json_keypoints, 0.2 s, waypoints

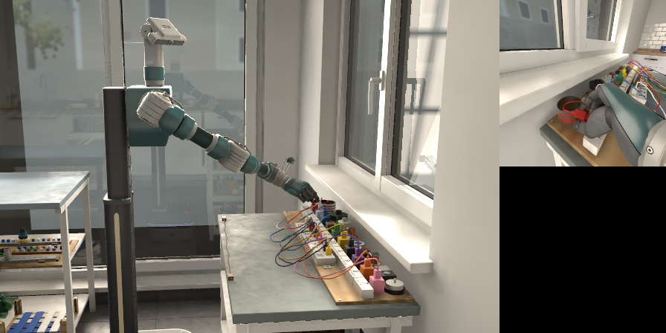R 694 48 866, 68 -4 -73, 29 -90 32, 11, tips 15 28 125, 16 65 126, 6 44 74, -10 40 66, -22 39 59. Base. Camera 183 -1980 1434, 11 97 -20, 99 -12 1
{"arm": {"points": [612.6, 52.6, 953.5, 689.9, 62.1, 860.8, 698.9, 33.9, 870.7], "thumb": [14.8, 28.2, 124.8], "index": [15.5, 65.2, 125.6], "middle": [5.8, 43.7, 73.9], "ring": [-10.2, 40.1, 66.1], "little": [-21.7, 39.3, 59.4]}, "base": [0.0, 0.0, 0.000]}

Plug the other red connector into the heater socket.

{"arm": {"points": [612.8, 52.6, 953.7, 691.7, 57.1, 862.8, 697.5, 39.0, 869.1], "thumb": [14.8, 35.1, 124.8], "index": [15.5, 59.2, 125.6], "middle": [5.7, 43.5, 73.9], "ring": [-10.3, 40.0, 66.1], "little": [-21.3, 39.3, 58.8]}, "base": [-0.1, -0.1, 0.000]}
